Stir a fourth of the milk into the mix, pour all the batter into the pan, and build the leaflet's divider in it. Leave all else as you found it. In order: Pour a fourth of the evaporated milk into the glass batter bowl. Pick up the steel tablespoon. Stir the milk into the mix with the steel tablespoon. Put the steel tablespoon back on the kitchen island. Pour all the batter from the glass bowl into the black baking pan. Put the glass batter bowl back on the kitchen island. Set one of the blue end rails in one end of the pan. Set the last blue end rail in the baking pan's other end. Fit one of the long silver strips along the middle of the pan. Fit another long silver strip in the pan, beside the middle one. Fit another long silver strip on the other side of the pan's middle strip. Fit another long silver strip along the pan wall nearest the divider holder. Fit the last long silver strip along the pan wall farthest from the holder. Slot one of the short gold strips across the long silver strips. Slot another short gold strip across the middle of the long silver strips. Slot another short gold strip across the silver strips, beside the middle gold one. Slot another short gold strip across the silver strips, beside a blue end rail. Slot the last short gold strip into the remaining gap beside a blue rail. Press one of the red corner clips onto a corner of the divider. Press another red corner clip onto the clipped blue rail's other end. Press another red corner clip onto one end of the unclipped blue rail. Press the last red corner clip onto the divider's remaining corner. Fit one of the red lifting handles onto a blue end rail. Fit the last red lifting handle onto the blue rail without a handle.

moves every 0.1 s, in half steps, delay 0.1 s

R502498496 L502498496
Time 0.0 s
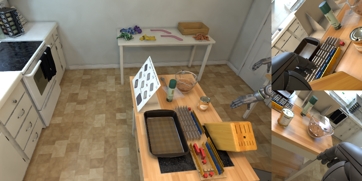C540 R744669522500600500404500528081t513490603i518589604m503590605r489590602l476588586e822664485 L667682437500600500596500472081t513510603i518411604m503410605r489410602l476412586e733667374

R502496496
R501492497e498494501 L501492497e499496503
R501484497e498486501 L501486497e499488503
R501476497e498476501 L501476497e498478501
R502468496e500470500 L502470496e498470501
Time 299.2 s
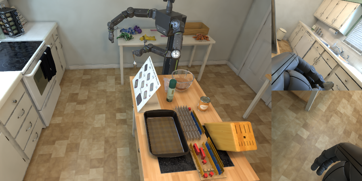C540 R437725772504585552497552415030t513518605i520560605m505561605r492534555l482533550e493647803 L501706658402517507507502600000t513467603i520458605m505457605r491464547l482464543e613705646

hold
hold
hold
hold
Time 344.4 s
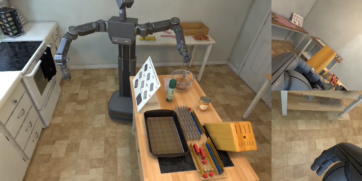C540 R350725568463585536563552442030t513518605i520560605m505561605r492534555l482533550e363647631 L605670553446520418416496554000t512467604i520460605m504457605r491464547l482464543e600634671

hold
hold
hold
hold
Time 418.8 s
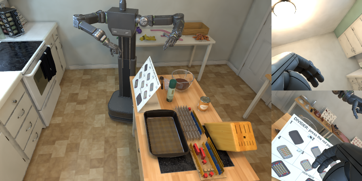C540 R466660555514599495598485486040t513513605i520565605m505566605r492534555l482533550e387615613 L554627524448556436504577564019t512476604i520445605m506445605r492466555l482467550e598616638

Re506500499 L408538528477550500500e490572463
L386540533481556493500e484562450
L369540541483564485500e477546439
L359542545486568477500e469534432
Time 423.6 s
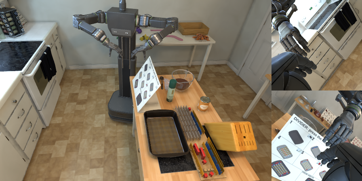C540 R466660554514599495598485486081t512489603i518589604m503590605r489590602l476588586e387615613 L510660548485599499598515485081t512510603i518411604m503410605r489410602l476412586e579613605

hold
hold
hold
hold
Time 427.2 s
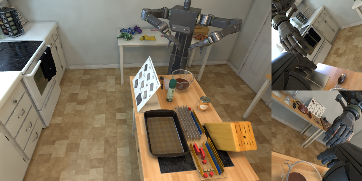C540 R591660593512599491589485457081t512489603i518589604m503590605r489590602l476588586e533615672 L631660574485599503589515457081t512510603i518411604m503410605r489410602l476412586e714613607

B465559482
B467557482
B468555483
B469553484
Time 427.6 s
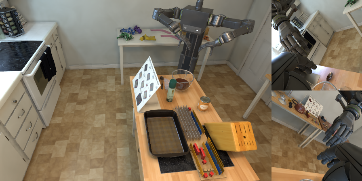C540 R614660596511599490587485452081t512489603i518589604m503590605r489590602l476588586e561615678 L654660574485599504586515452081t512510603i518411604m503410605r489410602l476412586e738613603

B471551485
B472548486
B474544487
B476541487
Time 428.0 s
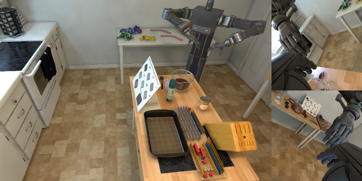C540 R634660597511599490584485448081t512489603i518589604m503590605r489590602l476588586e585615682 L672660573486599505584515448081t512510603i518411604m503410605r489410602l476412586e758613598

B478538488
B479535489
B481531491
B484527492
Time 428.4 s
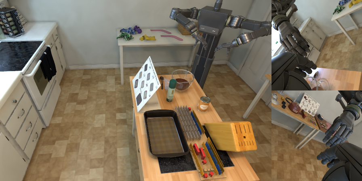C540 R649660597510599489582485445081t512489603i518589604m503590605r489590602l476588586e603615684 L687660573486599505582515445081t512510603i518411604m503410605r489410602l476412586e773613594

B486524493
B488520494
B491516495
B493511496
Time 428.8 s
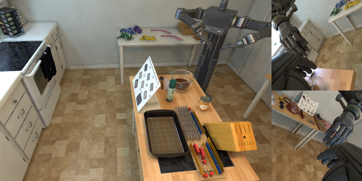C540 R659660597510599489581486444081t512489603i518589604m503590605r489590602l476588586e614615685 L696660572486599505581515443081t512510603i518411604m503410605r489410602l476412586e783613591

B496507498
B498504499
B501504496
B506510487
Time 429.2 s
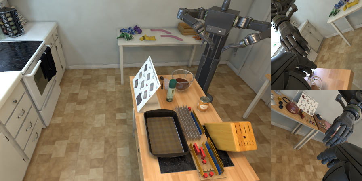C540 R662660597510599489581485443081t512489603i518589604m503590605r489590602l476588586e618615685 L699660571486599506580515442081t512510603i518411604m503410605r489410602l476412586e786613590

B511518476
B516527465
B521534456
B525541447
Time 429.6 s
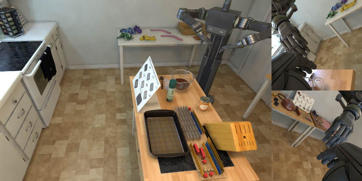C540 R657660595509599488577485438081t512489603i518589604m503590605r489590602l476588586e620615685 L692659567486599506576514437081t512510603i518411604m503410605r489410602l476412586e780613579

B529546440
B532550434
B534553430
B535556427
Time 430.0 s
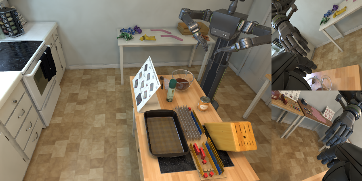C540 R645660587507599487565485425081t512489603i518589604m503590605r489590602l476588586e624615683 L675660553488599509564515425081t512511603i518411604m503410605r489410602l476412586e763613551

B536556426
B536556426
B535554428
B533551432
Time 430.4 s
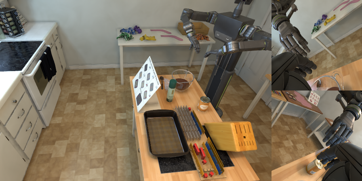C540 R628660581504599486547486413081t512489603i518589604m503590605r489590602l476588586e628615680 L649660542490599511546515413081t512511603i518411604m503410605r489410602l476412586e735613520

B530547439
B526542446
B522535454
B517528463
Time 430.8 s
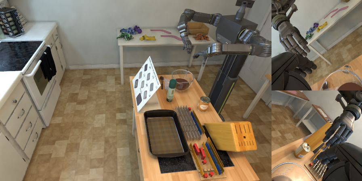C540 R612660580501599485530485406081t512489603i518589604m503590605r489590602l476588586e631615677 L626660537492599513529515405081t512511603i518411604m503410605r489410602l476412586e707613499

B512521473
B507513484
hold
hold
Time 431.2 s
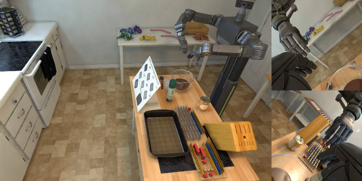C540 R605660580500599485521485403081t512489603i518589604m503590605r489590602l476588586e632615676 L615660536493599514521515403081t512511603i518411604m503410605r489410602l476412586e693613492

hold
hold
hold
hold
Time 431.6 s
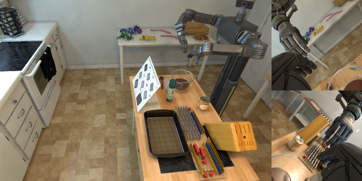C540 R605660581500599485521485403081t512489603i518589604m503590605r489590602l476588586e632615675 L615659537493599513521515403081t512511603i518411604m503410605r489410602l476412586e692613492

hold
E488502
E462507
E430513
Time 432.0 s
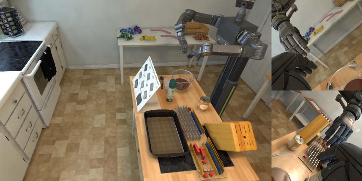C540 R605660580500599485521485403081t512489603i518589604m503590605r489590602l476588586e632615675 L615660536493599514521515403081t512511603i518411604m503410605r489410602l476412586e692613492

E406518
E402519
E419515
E450509
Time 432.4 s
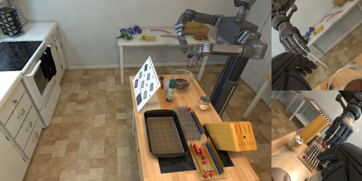C540 R605660580500599485521485403081t512489603i518589604m503590605r489590602l476588586e632615675 L615660536493599514521515403081t512511603i518411604m503410605r489410602l476412586e692613492

hold
hold
hold
hold
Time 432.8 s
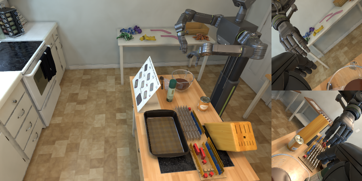C540 R605660580500599485521485403081t512489603i518589604m503590605r489590602l476588586e632615675 L615660536493599514521515403081t512511603i518411604m503410605r489410602l476412586e692613492

hold
hold
hold
hold
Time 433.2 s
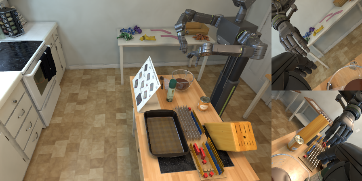C540 R605660580500599485521485403081t512489603i518589604m503590605r489590602l476588586e632615675 L615660536493599514521515403081t512511603i518411604m503410605r489410602l476412586e692613492

hold
hold
hold
hold
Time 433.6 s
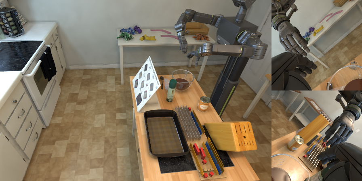C540 R605660580500599485521485403081t512489603i518589604m503590605r489590602l476588586e632615675 L615660536493599514521515403081t512511603i518411604m503410605r489410602l476412586e692613492

hold
hold
hold
hold
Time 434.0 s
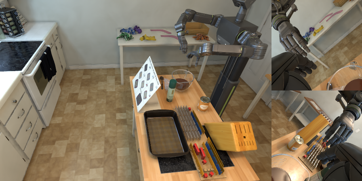C540 R605660580500599485521485403081t512489603i518589604m503590605r489590602l476588586e632615675 L615660536493599514521515403081t512511603i518411604m503410605r489410602l476412586e692613492

hold
hold
hold
hold
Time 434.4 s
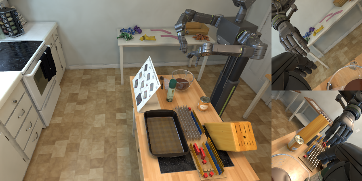C540 R605660580500599485521485403081t512489603i518589604m503590605r489590602l476588586e632615675 L615660536493599514521515403081t512511603i518411604m503410605r489410602l476412586e692613492

hold
hold
hold
hold
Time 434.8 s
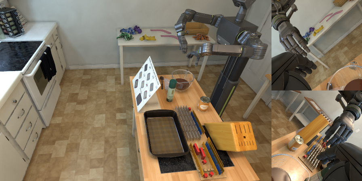C540 R605660580500599485521485403081t512489603i518589604m503590605r489590602l476588586e632615675 L615660536493599514521515403081t512511603i518411604m503410605r489410602l476412586e692613492

hold
hold
hold
hold
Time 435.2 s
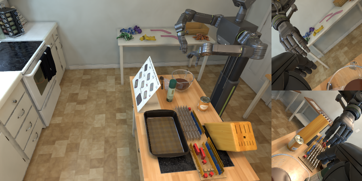C540 R605660580500599485521485403081t512489603i518589604m503590605r489590602l476588586e632615675 L615660536493599514521515403081t512511603i518411604m503410605r489410602l476412586e692613492

hold
R504540502t500508501i500494501m500497500r500498500l500498501 L502538501t500492501i500506501m500503500r500503500l501502501
R502580501t500513501i500489501m500491500r500492500l501494503 L502580501t500487501i500513501m500508500r500509500l501506503
R503612499t500516501i500485501m500488500r500489500l501492505 L503612499t500484501i500516501m500512500r500513500l501508504
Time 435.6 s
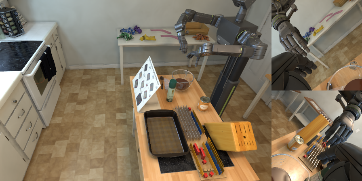C540 R605661580500599485521485403081t512490603i518588604m503589605r489589602l476587586e632616675 L615661536493599514521515403081t512509603i518412604m503411605r489411602l476413586e692614492

R501620498t500514500i500488500m500488500r500489500l501491505 L501620498t500487500i500514500m500512500r500512500l500507503
R503622499t500513500i500488500m500488500r500489500l500489504 L501620498t500487500i500513500m500512500r500512500l500507503
R504620500t500506500i500490500m500488500r500489500l500489502 L501620498t500493500i500506500m500512500r500512500l500509502
R506612502t500506500i500495500m500490500r500489500l500490501 L503612499t500497500i500502500m500508500r500505500l500510501
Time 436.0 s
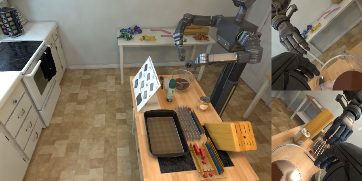C540 R605681580500599485521485403053t513508604i518572605m503575605r489576603l477577591e631627673 L615681536494599514521515403052t512492604i518431605m503425605r489425602l477422590e690621492

R505604504i500497500m500495500r500495500l500498499 L505606498t501487499i500505500m500501500r500506500l500509500
R502596505t500504500i500498500m500500499r500496500l500498499 L504596500t500499500i500502500m500502500r500502500l500501500
R502588505t501516498i500491499m500498500 L504586500t500494500i500504500m500503500r500503500l500502500
R503574503t500502500i500498500m500499500l500498500 L504574502t500504500i500499500m500504500
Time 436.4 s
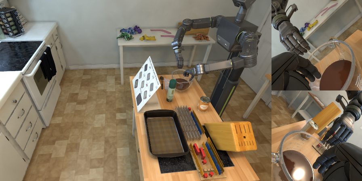C540 R605700580500599485521485403040t513514604i518565605m503566605r489567603l477569592e632638670 L615700535494599514521515403036t513482604i518436605m503431605r489433602l477432591e686630494

R504562502t501512498i500493499m500494500 L503562503e476530516
R504556500t500492501i500504500m500499500 L502556505t500503500
R504550500 L501550507
R502534501 L502534505
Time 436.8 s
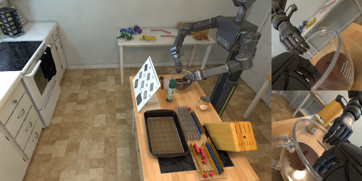C540 R605713580500599485521485403026t513523603i518559605m503563605r489566603l477567592e634646668 L615713535494599514521515403038t513486604i518435605m503435605r489434602l477433592e683635496

R502516501
hold
hold
R503498503
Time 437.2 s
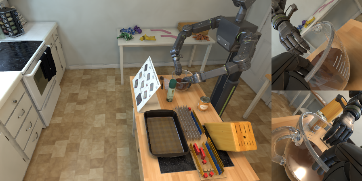C540 R605717579500599485521485403037t513514605i518564605m503564605r489566603l477567592e634649666 L615717535493599514521515403038t513486604i518435605m503435605r489435602l477433592e682638497

hold
hold
hold
R502498505 L501498503
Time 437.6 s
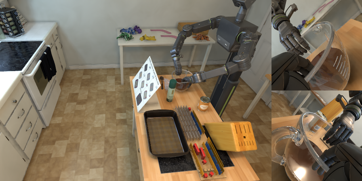C540 R605717579500599485521485403037t513514605i518564605m503564605r489566603l477567592e634649666 L615717535493599514521515403038t513486604i518435605m503435605r489435602l477433592e682638497

hold
L501498503
hold
hold
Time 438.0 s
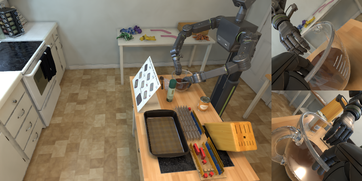C540 R605717580500599485521485403037t513514605i518564605m503564605r489566603l477567592e634649667 L615717535493599514521515403038t513486604i518435605m503435605r489435602l477433592e682638497

Rt500506500i500496500m500495500r500494500l500495500 Lt500495500i500505500m500505500r500505500l500506500
hold
Rr500494500l500495500 Lm500505500r500505500
Rt500505500i500496500m500495500r500494500l500495500 Lt500496500i500505500m500505500r500505500l500505500
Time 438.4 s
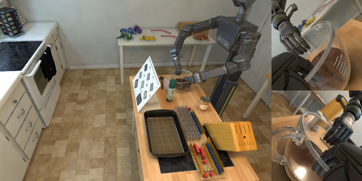C540 R605717580500599485521485403031t513518605i518562605m503561605r489561603l477563592e634649666 L615717535493599514521515403032t513483604i518439605m503438605r489438602l477438592e682638497

Rt500504500i500496500m500495500r500494500l500495500 Lt500496500i500505500m500505500r500505500l500505500
Rt500504500r500494500l500495500 Lm500505500r500505500l500505500
Rt500504500i500496500m500495500r500494500l500495500 Lt500496500i500505500m500505500r500505500l500505500
Rt500504500m500495500r500494500l500495500 Lt500496500i500505500m500505500r500505500l500505500
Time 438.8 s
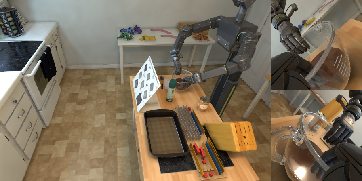C540 R605717580500599485521485403021t513523605i517557605m503556605r489555603l477558592e634649666 L615717535493599514521515403022t513479604i518444605m503444605r489444602l477443592e682638497

Rt499505500i500496500r500499499l500499500 Lt500496500i500505500m500505500r500505500l500505500
R501498503t499505500i500496500m500495500l500501500 Lt500496500i500505500m500505500r500505500l501500500
Rt500505500m500495500 Lt500496500i500505500m500505500r500505500
Rt500505500i500496500m500495500 Lt500496500i500505500m500505500r500505500l500499500
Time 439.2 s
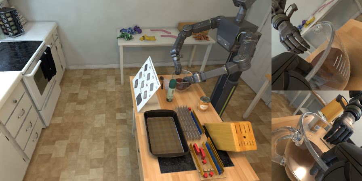C540 R605717579500599485522485403011t512528605i517553605m503551605r489553602l477556592e634649666 L615717535493599514520515403012t513475604i518450605m503450605r489449602l477447592e682638497

Rt500505500i500496501m500501500 Lt500496500i500505500m500505500r500500499
Rt500505500i500496500m500501499 Lt500495500i500505500m500501500r500500499
Rt500505500i500495500 Lt500495500
Rt501508497i500495498m500495498l500499500 Lt500493498i499505498m500504498l500501500
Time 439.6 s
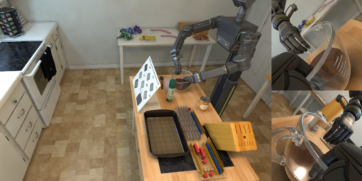C540 R605717579500599485521485403004t513533605i518549606m503551606r489553602l477556592e634649666 L615717536493599514520515403004t513470605i518454606m503453606r489450602l477446592e682638497

Rt503523489i499487495m500491497r501497499l500498500 Lt502478490i498513494m501509496r501503499l500502500
Rt505535477i499479490m501487495r501495498 Lt505466479i498521488m501513493r501505498
Rt506537473i499477488m501487494r501494498l500497499 Lt506463475i498523487m501514493r501506498l500503499
Rt506537474m501486494l500497499 Li499523487m500515492
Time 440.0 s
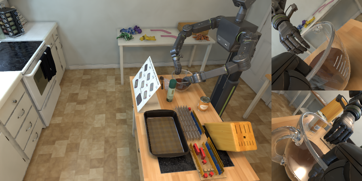C540 R605717579500599485522485403000t513536604i517548605m503549605r490553602l477556592e634649666 L615717535493599514520515403000t512467604i516456605m504454606r490451602l477447592e682638497

Ri500477488 Ll500503499
Ll500502500
Rt505536474
hold
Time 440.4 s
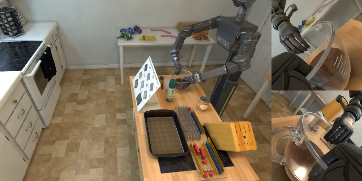C540 R605717579500599485522485404000t514536604i517547605m504549606r490552602l477555591e634649666 L614717535493599514520515403000t513467604i518456605m505455605r490451602l477448591e682638497

hold
R503490503 L504492502
R503484503 L504484502
R503474503 L504474502
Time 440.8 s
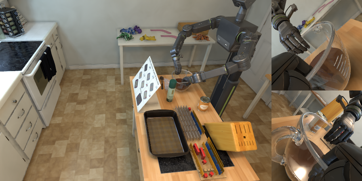C540 R605717579500599485522485404000t513536604i517548605m504549606r490552602l477555591e634649666 L614717535493599514520515403000t513467604i518456605m505455606r490451602l477448592e682638497

R503464503 L503464503
R505452504 L505452504
R506442507 L505442504
R504430506 L505432504
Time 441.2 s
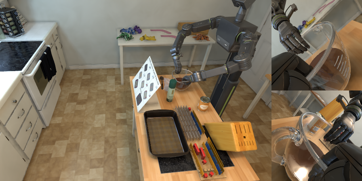C540 R605714579500599485522486403000t513536604i517547605m504549606r490552602l477555591e634646668 L614713535493599514520515403000t513467604i518456605m505455606r490452602l477448592e683635496

R502432505 L503434503t507463475l499503499
R503450503 L504450502
R503470503
R503484503
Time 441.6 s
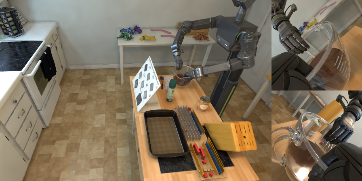C540 R605704579500599485522486403000t513536604i517547605m504549606r490552602l477555591e632640670 L614704536493599514520515403000t513467604i518456605m505455606r490452602l477448591e685631494

hold
hold
hold
Rt504536475i499478488m501486492
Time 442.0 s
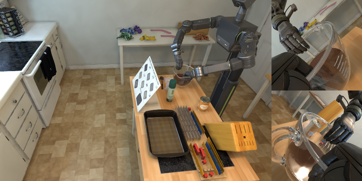C540 R605704579500599485522486404000t513536604i517547605m504549606r490552602l477555591e632640670 L614704535494599514520515403000t513467604i518456605m505455606r490452602l477448591e685630494

hold
hold
hold
hold
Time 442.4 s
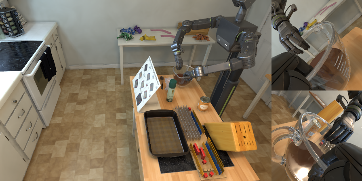C540 R605703579500599485522486403000t514536604i518547605m508548605r490552602l478555591e632640670 L615703535494599514520515403000t513467604i518456605m505455606r490452602l477448591e685630494

hold
hold
hold
hold
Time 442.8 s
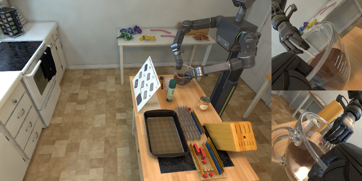C540 R605704579500599485522486403000t514536604i518547605m508548605r490552602l478555591e632640670 L615704535494599514520515403000t513467604i518456605m505455606r490452602l477448591e685630494

Rt504536475i498479489m496486492l501498500
hold
hold
hold
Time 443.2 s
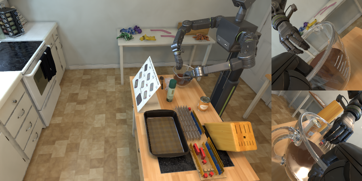C540 R605704579500599485522486403000t514536604i518547605m508548605r490552602l478555591e632640670 L615704535494599514520515403000t513467604i518456605m505455606r490452602l477448591e685630494

hold
hold
hold
hold
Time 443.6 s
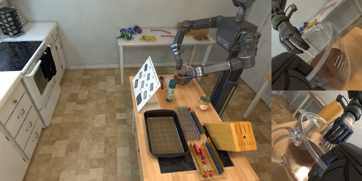C540 R605704579500599485522486403000t514536604i518547605m508548605r490552602l479555592e632640670 L615704535494599514520515403000t513467604i518456605m505455606r490452602l477448591e685630494

Lt507464476r500505498l500502500
Rt505536475m497485491r500494498
hold
Rm498486492
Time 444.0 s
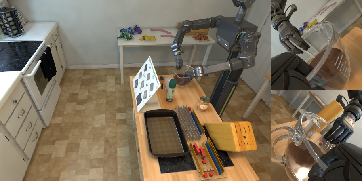C540 R605704579500599485522486403000t514536604i518547605m506548605r490552602l479555592e632640670 L615704535494599514520515403000t514467604i518456605m505455606r490452602l478448592e685630494

Rm502488495
hold
hold
Rm503488494l499499500
